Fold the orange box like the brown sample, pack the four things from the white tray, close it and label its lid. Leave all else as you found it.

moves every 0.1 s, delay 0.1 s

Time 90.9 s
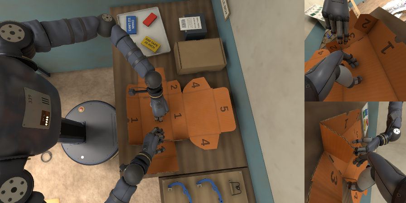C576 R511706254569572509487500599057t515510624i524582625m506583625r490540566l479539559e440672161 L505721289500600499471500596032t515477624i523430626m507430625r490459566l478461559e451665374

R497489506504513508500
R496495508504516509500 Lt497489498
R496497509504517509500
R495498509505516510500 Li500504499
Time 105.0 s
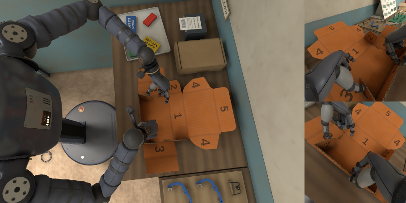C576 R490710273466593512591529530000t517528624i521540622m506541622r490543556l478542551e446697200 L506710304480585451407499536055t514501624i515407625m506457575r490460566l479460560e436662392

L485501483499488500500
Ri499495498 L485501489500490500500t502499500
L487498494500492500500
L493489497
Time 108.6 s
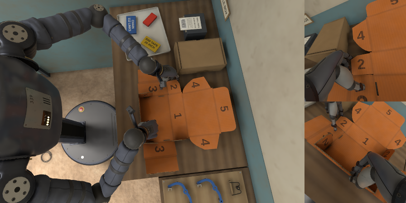C576 R490710273466593512591530530000t517529623i521542622m506541622r490543556l478542551e446697200 L522718327505596474411493454055t515500625i514403625m506457575r490460566l479460560e440666386

L491479492496511503500i501505501
L493478492494516506500i502506502
L495479491494517507500i502507502
L498482490494518507500
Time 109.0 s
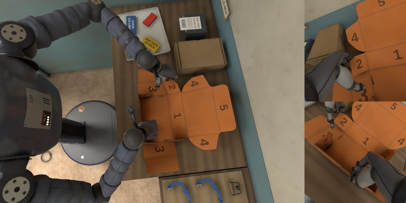C576 R490710273466593512591530529000t517529623i521542622m506541622r490543556l478542551e446697200 L518709323496595468406486470054t515500625i514405625m506457575r490460566l479460560e440661389

L500485488494518507500i501504501
L502489484495516506500i501503500
L503494480497511504500i501501500
L503498477498506502500
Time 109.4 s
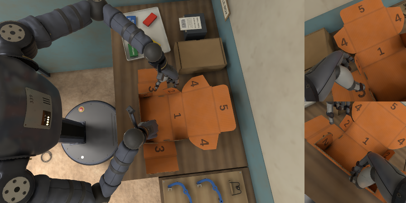C576 R490710273466593512591530529000t517529623i521542622m506541622r490543556l478542551e446697200 L517703317480591464403476494052t515500625i515410626m506457575r490460566l479460560e443657389

L503502476499502499500i501499500
L504507477500500497500i500499499
L505512479501499496500i500498499
L506515483501498496500e507505489
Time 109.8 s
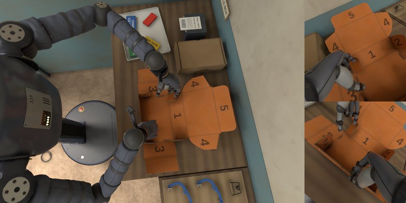C576 R490710273466593512591529529000t517529623i521542622m506541622r490543556l478542551e446697200 L518705307480591464403478497052t515500625i515409626m506457575r490460566l479460560e447659383

L506516486500498497500i500498500e505506490
L506515490500499497500i500498500
L505514492
L504509495500499498500
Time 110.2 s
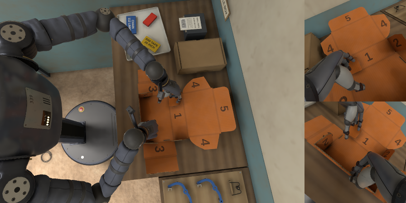C576 R490710273466593512591529530000t517529623i521542622m506541622r490543556l478542551e446697200 L521711302485592465402482495053t515500625i515407625m506457575r490460566l479460560e449662378

L502501497
L500490498500500500500
L498478499
L496472500i500499500
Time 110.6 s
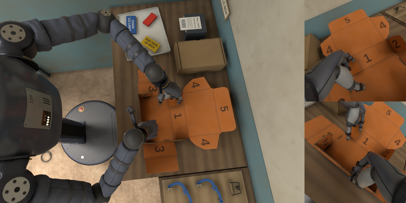C576 R490710273466593512591530529000t517529623i521542622m506541622r490543556l478542551e446697200 L521709300486592465402483495053t515500625i515407625m506457575r490460566l479460560e450662377

L495471501
L496478500
L498489500i500501500
hold
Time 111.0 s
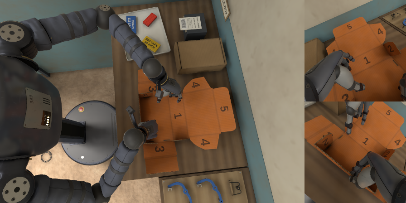C576 R490710273466593512591529530000t517529623i521542622m506541622r490543556l478542551e446697200 L519699300486593465402483495054t515500625i515406625m506457575r490460566l479460560e451658379

L501501500
hold
hold
hold
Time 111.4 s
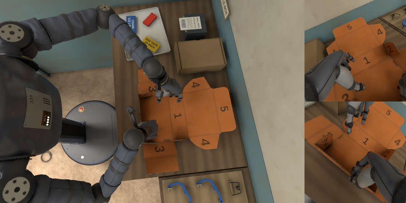C576 R490710273466593512591529530000t517529623i521542622m506541622r490543556l478542551e446697200 L519699300486593465402483495053t515500625i515407625m506457575r490460566l479460560e451658379

hold
L502499503501507498500
L504498505501514496500
L505497507501518495500
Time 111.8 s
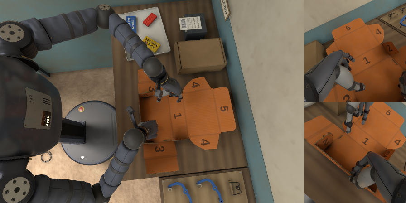C576 R490710273466593512591529530000t517529623i521542622m506541622r490543556l478542551e446697200 L520698300486593466401485501053t515500625i515407625m506457575r490460566l479460560e451658379

L506497507502519495500e498494506
L506497506502519495500e500492504
L505497506502518495500
L505498507502518495500
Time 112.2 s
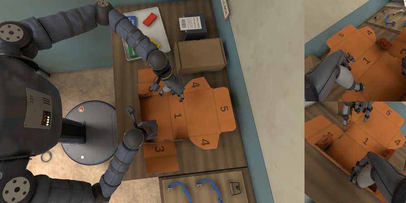C576 R490710273466593512591530530000t517529623i521542622m506541622r490543556l478542551e446697200 L522697303484595473404492528053t515500625i515407625m506457575r490460566l479460560e450655381

L505498507502519495500
L505497507502519495500
L505497506501519494500
L504497507502519494500
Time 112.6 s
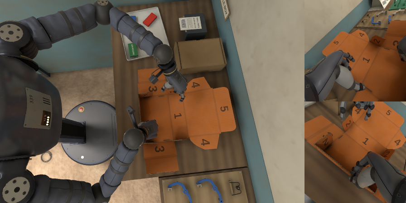C576 R490710273466593512591529530000t517529623i521542622m506541622r490543556l478542551e446697200 L523696306485597480415498553053t515500625i515407625m506457575r490460566l479460560e450654382

L504498507502519495500
L505497506502519495500
L505498506502519495500
L505497507502519495500
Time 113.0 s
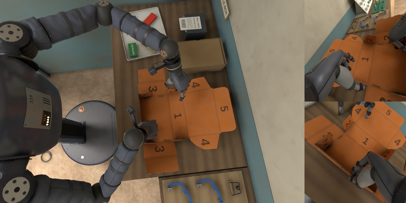C576 R490710273466593512591529530000t517529623i521542622m506541622r490543556l478542551e446697200 L525694309488598487433502574053t515500625i515407625m506457575r490460566l479460560e451654380

L504498507502519495500
L504498506502519495500
L504497507502519495500
Rt502529489i497492496 L505497507502519495500
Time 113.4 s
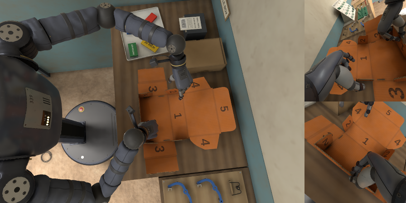C576 R490710273466593512591529529000t517529623i521542622m506541622r490543556l478542551e446697200 L527693312493599492457504590053t515500625i515407625m506457575r490460566l479460560e454654377

L505498507502519495500
L504498507502518495500
Ri496490495 L503498506502516495500
L503499504501510497500
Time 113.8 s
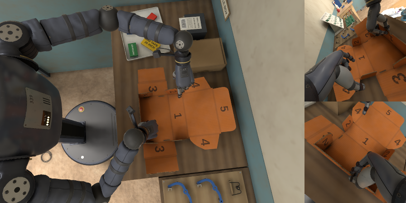C576 R490710272466593512591530529000t517528623i522541622m506541622r490543556l478542551e446697200 L529692315499600496483504598053t515500625i515407625m506457575r490460566l479460560e457653373

hold
Ri497492496
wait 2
Lt500501500i501498501m500500504
Ri496491495 Lt500505500i504494500m499498520
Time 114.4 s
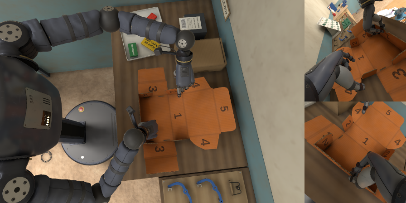C576 R490710272466593512591530529000t517528623i522541622m506541622r490543556l478542551e446697200 L529692315500600497489503599053t515500625i515407625m506457575r490460566l479460560e458652371

Lt500509499i506491499m499478541
Lt500510498i506493499m500445544
Lt500508498i505495499m501446529
Li503497500m501459509
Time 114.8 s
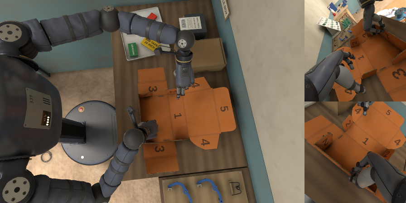C576 R490710272466593512591530529000t517528623i522541622m506541622r490543556l478542551e446697200 L529692315500600497489503599084t515509624i522398625m505423623r490460566l479460560e458652371

Lt500502500i501497500m501482500
hold
hold
L500511500t500488502i500507501m500510500e499502501
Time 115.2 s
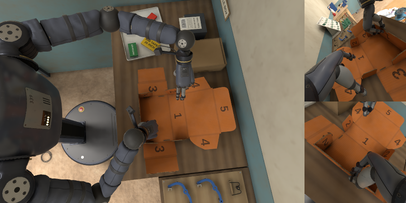C576 R490710272466593512591530529000t517528623i522541622m506541622r490543556l478542551e446697200 L529692315500600497489503599096t515513623i523396625m506394625r490460566l479460560e458652371

L500521500i500512500m500512500e497506501
L500526501500500499500t500486501m500512500
L500524501t500490499m500512500
L500522500t500491499i501508499m500512500
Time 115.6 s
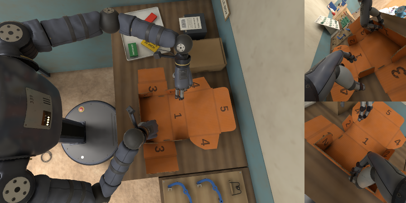C576 R490710272466593512591530529000t517528623i522541622m506541622r490543556l478542551e446697200 L529700315501600497489503599076t515499625i523408626m506407625r490460566l479460560e457654371

L500519500t500489500i501513500m500512500
L501518500t500487500i500513500m500512500
L501517500t500488500i500513500m500512500
L501510500t500490500i500512500m500512500
